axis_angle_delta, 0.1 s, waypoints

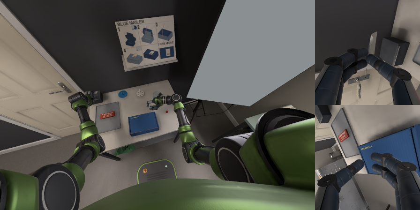R 563 -32 241, 18 62 -76, -21 -73 -65, 12, tips 0 -15 145, 12 14 147, -12 14 147. L 767 441 263, 90 9 -42, -42 -4 -91, 0, tips 0 6 144, 12 -7 146, -12 -7 146. Base. Camera 104 -12 973, 53 -10 -84, -18 -98 0

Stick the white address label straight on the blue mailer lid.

right position: -0.3 0.0 -8.2; rotation: -0.79 -0.56 -0.25 0.8; gripper: 1.2; thumb: 0.0 -0.1 0.0; index: 0.0 0.0 0.0; middle: 0.0 0.1 0.1
left position: -5.0 -7.0 -1.5; rotation: -0.26 -0.87 0.42 1.0; thumb: 0.0 -0.7 -0.4; index: 0.0 0.7 -0.3; middle: 0.0 0.6 -0.3
base: 0.0 0.0 0.1
